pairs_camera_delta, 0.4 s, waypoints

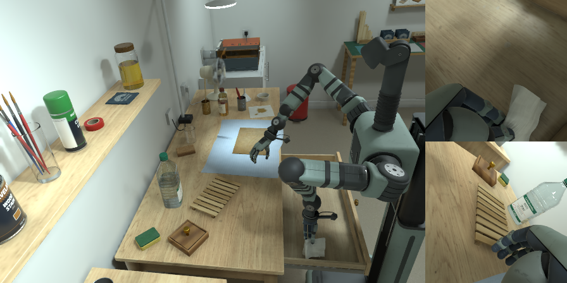R 243 89 1570, 2 85 52, -91 23 -35, 58, tips 12 4 105, 17 75 106, 4 75 105, -11 75 102. L 416 414 1300, -1 100 -2, -20 -2 -98, 0, tips 13 -32 105, 18 -44 106, 5 -44 106, -11 -39 102. Base. Camera 1858, -10 -83 -54

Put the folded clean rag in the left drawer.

R: position x=+0 y=+0 z=+0 grip=+1 thumb thumb_x=+0 thumb_y=+0 thumb_z=+0 index index_x=+0 index_y=+0 index_z=+0 middle middle_x=-1 middle_y=+0 middle_z=+0 ring ring_x=+0 ring_y=+1 ring_z=+0 | L: position x=+12 y=-4 z=+62 rotation rx=-3.1 ry=+0.4 rz=+0.7 thumb thumb_x=+5 thumb_y=-41 thumb_z=-27 index index_x=-3 index_y=+25 index_z=-13 middle middle_x=-1 middle_y=+13 middle_z=-7 ring ring_x=+0 ring_y=-1 ring_z=+0 | base forward=+0 left=+0 turn_left=+0.0
